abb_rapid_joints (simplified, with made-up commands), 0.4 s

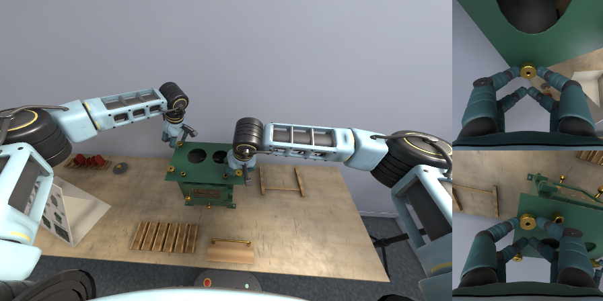R joints 82 25 -92 107 -113 82 161, 455 -17 301, 25 5 -97, -22 97 0, 22, tips 18 -18 131, 19 20 131, -19 9 128, -19 -7 128. L joints 90 36 -100 80 -102 85 -160, 572 235 302, 11 23 -97, -90 44 0, 22, tips 19 20 131, 19 -18 131, -19 -8 127, -19 7 127. Torso joints 846. Base. Camera 133 6 782, 64 4 -77, 6 -100 0
T_ROB_R: MoveAbsJ [81.8,25.1,-92.1,107.1,-112.9,82.1,160.8], v10, fine, tool0;
T_ROB_R: g_MoveTo 22.2;
T_ROB_R: Set_thumb [18.4,-18.5,130.9];
T_ROB_R: Set_index [18.6,19.9,131.2];
T_ROB_R: Set_middle [-18.6,8.7,128.1];
T_ROB_R: Set_ring [-18.6,-6.7,127.8];
T_ROB_L: MoveAbsJ [90.1,35.6,-100.4,80.1,-102.3,84.5,-159.9], v10, fine, tool0;
T_ROB_L: g_MoveTo 22.0;
T_ROB_L: Set_thumb [18.9,19.9,130.7];
T_ROB_L: Set_index [18.6,-18.3,130.7];
T_ROB_L: Set_middle [-18.6,-7.6,127.0];
T_ROB_L: Set_ring [-18.6,7.3,127.2];
Set_torso [846.3];
Set_base [0.0,0.0,0.0];

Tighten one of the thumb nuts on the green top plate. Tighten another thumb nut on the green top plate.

T_ROB_R: MoveAbsJ [83.1,28.8,-92.5,106.7,-104.6,72.9,118.9], v40, fine, tool0;
T_ROB_R: g_MoveTo 31.2;
T_ROB_R: Set_thumb [18.4,-23.2,130.8];
T_ROB_R: Set_index [18.6,23.9,131.1];
T_ROB_R: Set_middle [-18.6,21.9,130.5];
T_ROB_R: Set_ring [-18.6,-22.0,130.7];
T_ROB_L: MoveAbsJ [88.8,30.7,-98.2,70.4,-97.3,92.9,-128.3], v100, fine, tool0;
T_ROB_L: g_MoveTo 28.0;
T_ROB_L: Set_thumb [18.9,22.2,130.7];
T_ROB_L: Set_index [18.6,-22.6,130.7];
T_ROB_L: Set_middle [-18.6,-18.9,129.4];
T_ROB_L: Set_ring [-18.6,19.1,129.6];
